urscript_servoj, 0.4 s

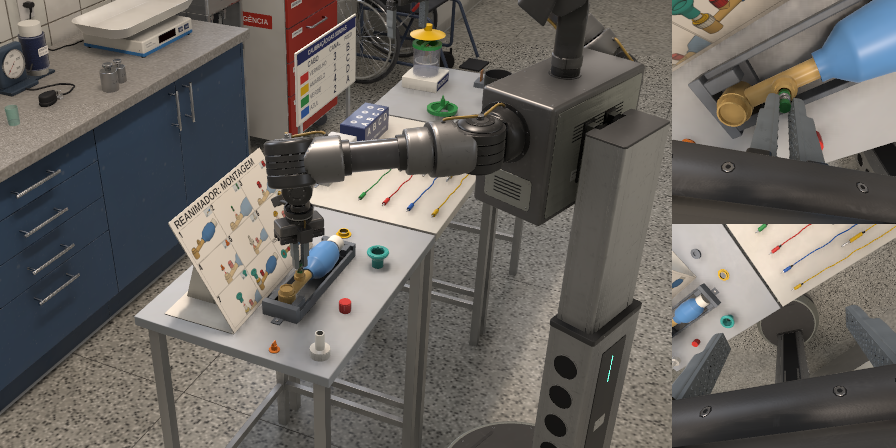R joints 136 -10 -141 51 -84 70 131, 587 -103 530, 0 0 -100, 0 -100 0, 110. L joints 89 57 -112 106 -68 -7 119, 452 411 102, 0 0 -100, -33 -95 0, 11. Torso joints 869. Camera -876 1585 1265, 61 -60 -51, -70 -72 0
servoj([2.3754, -0.1707, -2.4630, 0.8914, -1.4726, 1.2221, 2.2919]) # right
rq_move(0) # right
servoj([1.5481, 0.9937, -1.9524, 1.8528, -1.1921, -0.1235, 2.0773]) # left
rq_move(230) # left
set_torso([0.869])

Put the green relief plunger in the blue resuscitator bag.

servoj([2.3757, -0.1696, -2.4606, 0.8925, -1.4739, 1.2200, 2.2921]) # right
servoj([1.5166, 0.9862, -1.9555, 1.8298, -1.1648, -0.1382, 2.0599]) # left
rq_move(202) # left
